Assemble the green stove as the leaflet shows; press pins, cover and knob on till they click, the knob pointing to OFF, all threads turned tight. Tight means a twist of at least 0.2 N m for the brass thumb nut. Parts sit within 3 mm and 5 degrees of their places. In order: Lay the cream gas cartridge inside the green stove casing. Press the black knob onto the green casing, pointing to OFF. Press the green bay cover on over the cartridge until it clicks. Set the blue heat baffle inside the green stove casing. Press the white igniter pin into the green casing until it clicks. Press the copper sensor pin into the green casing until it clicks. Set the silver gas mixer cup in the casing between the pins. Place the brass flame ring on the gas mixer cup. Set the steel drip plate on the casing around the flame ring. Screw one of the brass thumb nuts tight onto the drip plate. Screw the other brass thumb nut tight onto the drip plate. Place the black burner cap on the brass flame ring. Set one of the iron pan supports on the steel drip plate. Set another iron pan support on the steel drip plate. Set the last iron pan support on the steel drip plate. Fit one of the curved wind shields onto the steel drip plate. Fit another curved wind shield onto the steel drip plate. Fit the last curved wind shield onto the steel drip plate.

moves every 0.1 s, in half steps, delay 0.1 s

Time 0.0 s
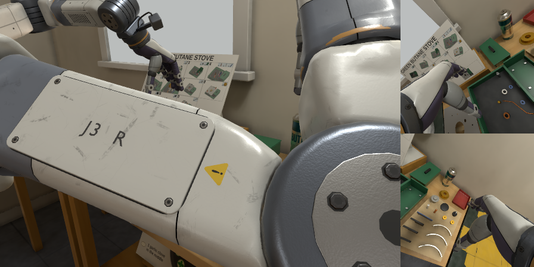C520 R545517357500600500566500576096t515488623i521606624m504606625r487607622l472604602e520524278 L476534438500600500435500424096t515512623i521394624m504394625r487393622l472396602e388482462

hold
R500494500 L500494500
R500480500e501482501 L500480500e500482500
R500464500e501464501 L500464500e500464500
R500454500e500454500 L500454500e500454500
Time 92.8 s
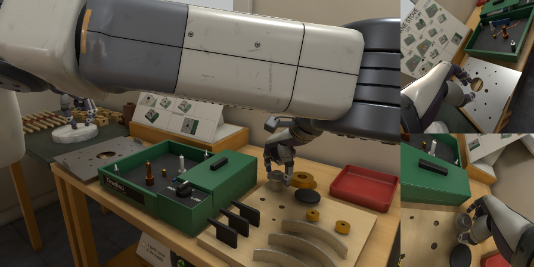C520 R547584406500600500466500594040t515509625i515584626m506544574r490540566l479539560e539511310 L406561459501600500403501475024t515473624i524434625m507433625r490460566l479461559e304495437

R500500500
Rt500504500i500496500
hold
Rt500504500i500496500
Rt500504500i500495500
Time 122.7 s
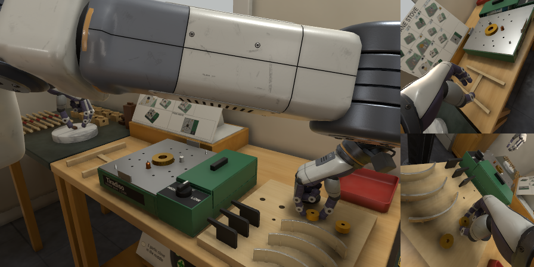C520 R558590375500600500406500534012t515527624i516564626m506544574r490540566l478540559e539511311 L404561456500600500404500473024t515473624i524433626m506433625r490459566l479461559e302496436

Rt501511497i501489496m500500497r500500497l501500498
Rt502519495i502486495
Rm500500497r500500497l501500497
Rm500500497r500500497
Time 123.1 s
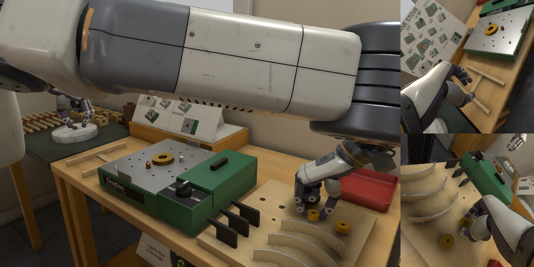C520 R558591375500600500406500534011t515527624i515562625m506544572r490540564l479540558e539511311 L404561456500600500404500473024t515473624i524433626m506433625r490459566l479461559e302496436

Rt501516496i502485495m500500497l500500498
R500484500m500500497r500500497l500500498
R500458500m500500497r500500497l500500498
R499424501500498500500
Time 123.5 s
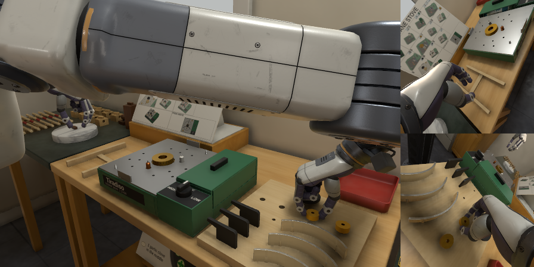C520 R558590375500600500406500534010t515528624i515563625m506544568r491540561l479540555e539511310 L404561456500600500404500473024t515473624i524433626m506433625r490459566l479461559e302496436

R494396506m500500497r500501497l500501498
R478396526500490500500e503468494
R452420557500480500500m500500497l500501498
R429452587500470500500
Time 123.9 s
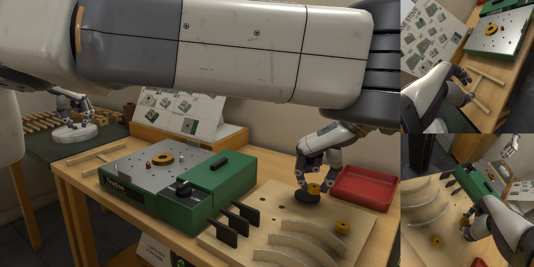C520 R556570378500600501405500530010t515528624i515563625m506544565r491541557l479541553e540505309 L404561456500600500404500473024t515473624i524433626m506433625r490459566l479461559e302496436

R415482601499464501500m500501498r499501499l500501498
R409496607499462501500
R409500607500462500500
R410500608500462500500r500502499e490514616
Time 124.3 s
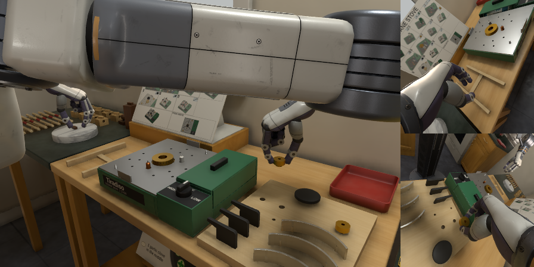C520 R541567395500600500400500509011t515528624i515563625m506545563r490541556l478542551e540508321 L404562456500600500404500473024t515473624i524433626m506433625r490459566l479461559e302496436

R409500610500462500500
R410500608500462500500
R409500607500464500500
R409502607500464500500
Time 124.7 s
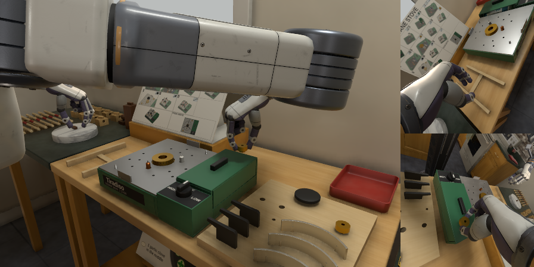C520 R523567416500600500401500484011t515528624i515563625m506545563r490543556l478542551e537511345 L404561456500600500404500473024t515473624i524433626m506433625r490459566l479461559e302496436

R412504604501464499500e436502628
R427518585503470500500e439502605
R452538554501480499500
R479542524500490500500
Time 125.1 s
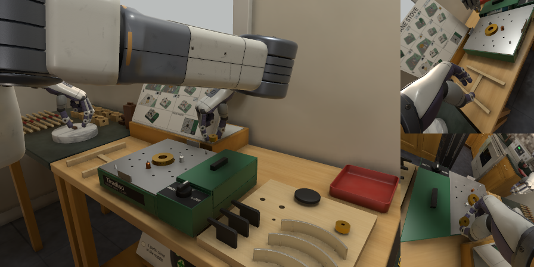C520 R505569437500600500409500459011t515528624i515563625m506545563r490543556l478542551e523513372 L404562456500600500404500473024t515473624i524433626m506433625r490459566l479461559e302496436

R494526506
hold
hold
hold
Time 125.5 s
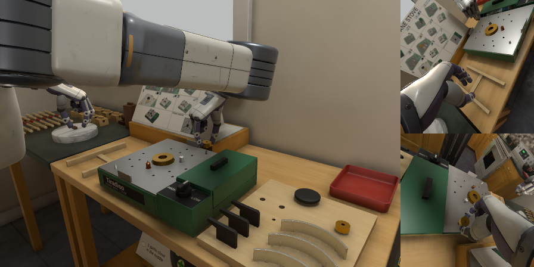C520 R503574438500600500410500457011t515528624i515563625m506545563r490543556l478542551e521515374 L405561456500600500404500474024t515473624i524433626m506433625r490459566l479461559e302496436

R497504503497500497500
R497510503496500496500
R497512503496500496500
R499512501
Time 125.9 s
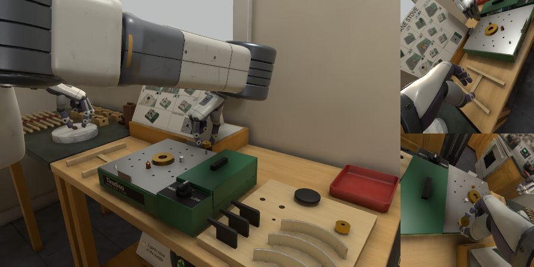C520 R503574439501600499410501457011t515528624i515563625m506545563r490543556l478542551e520515375 L404561456500600500404500473024t515473624i524433626m506433625r490459566l479461559e302496436

R500510500
R500510500
R500510500
R500510500
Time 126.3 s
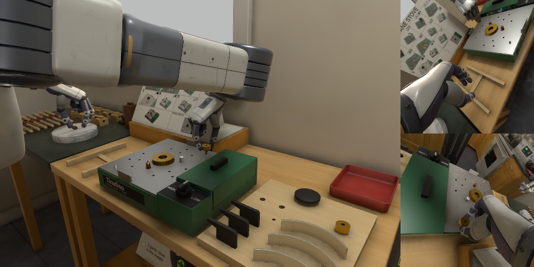C520 R503577439502600498410501457011t515528624i515563625m506545563r490543556l478542551e519516375 L404561456500600500404500473024t515473624i524433626m506433625r490459566l479461559e302496436

R500508500
R500504500500506500500
R499502501500536500500
R501502501500570500500e541504445
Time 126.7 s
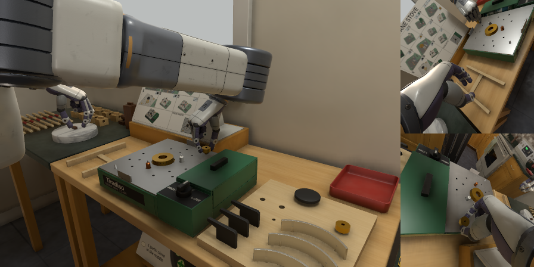C520 R503578439502600498408501460011t515528624i515563625m506545563r490543556l478542551e520517374 L404561456500600500404500473024t515473624i524433626m506433625r490459566l479461559e302496436

R501502501500598500500
R503502503500614500500
R503502503501624501500
R501502501501622501500e547490395
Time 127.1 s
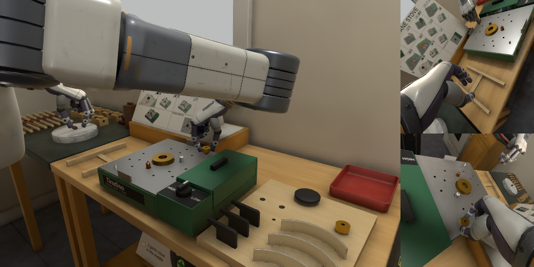C520 R503578439502600496401502515011t515528624i515562625m506545563r490543556l478542551e528518361 L404561456500600500404500474024t515473624i524433626m506433625r490459566l479461559e302496436

R501500501501612501500
R501502501501596501500
R501502501501582501500
R499500501501550501500
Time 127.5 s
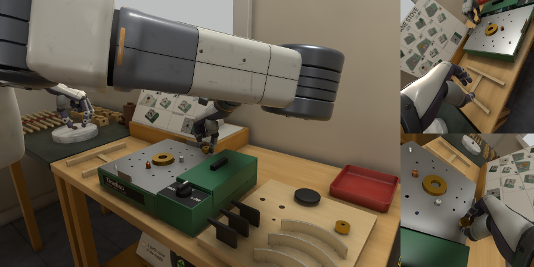C520 R504578439498600497443502582011t514528624i515562625m506545563r490543556l478542551e536515343 L404561456500600500404500473024t515473624i524433626m506433625r490459566l479461559e302496436

R499500501501522501500
hold
hold
Ri502487496
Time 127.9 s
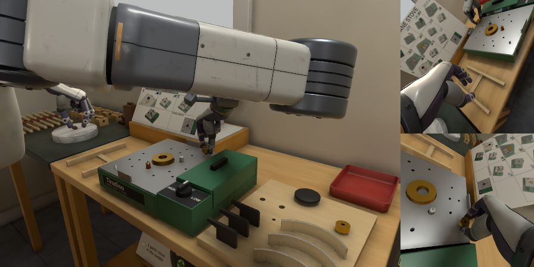C520 R504578439498600498457501590011t513528624i515562625m506545562r490543556l478542551e537514341 L404561456500600500404500473024t515473624i524433626m506433625r490459566l479461559e302496436

Rt501508498i501494498
Rt500499500i500501500
Rt500498500i500502500
Rt500497500i500503500
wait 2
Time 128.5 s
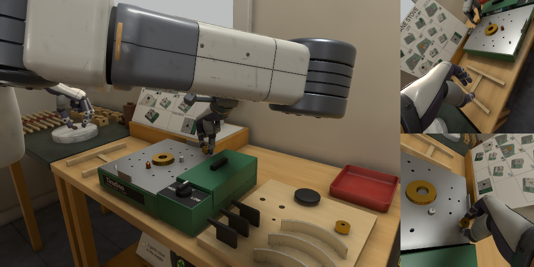C520 R503578439497600498457501590016t513524624i515565625m506545562r490543556l478542551e537514342 L404561456500600500404500473024t515473624i524433626m506433625r490459566l479461559e302496436

R500502500501480499500
R499500499503448497500
R500498497504424496500t501501500i500501500m500500501r500499501l500500501
R499498499503406497500i500502500m500499505r500498504l500499504e482512552
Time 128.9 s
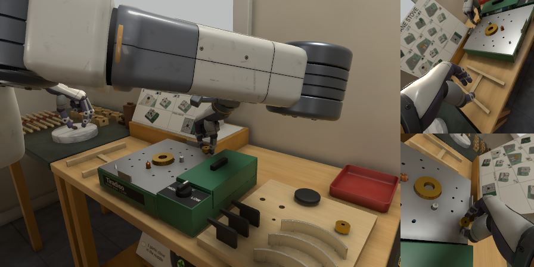C520 R503578439499600499439501579017t513524624i515565625m506545563r490543556l478542551e536515343 L404561456500600500404500473024t515473624i524433626m506433625r490459566l479461559e302496436

R499500499501392499500m500499506l500499503
R497500500500384500500t501501500m500500506r500497504l501498505
R499500499500382500500i500501500m500500502r500499505l500499503
R500500500500382500500m500500502l500500503e443492607
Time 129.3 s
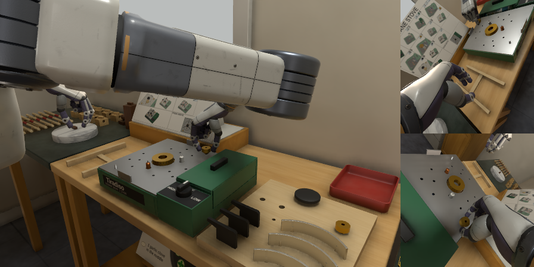C520 R503578439500600500402500520016t514525624i515568625m506544569r490540560l478540555e531518356 L404561456500600500404500473024t515473624i524433626m506433625r490459566l479461559e302496436

R503500497500388500500m500500502r500501503l500500502
R523498491499424499500r500500502
R541500484499464499500m500500502r500500502l501500501
R525500494m500500502l501500501
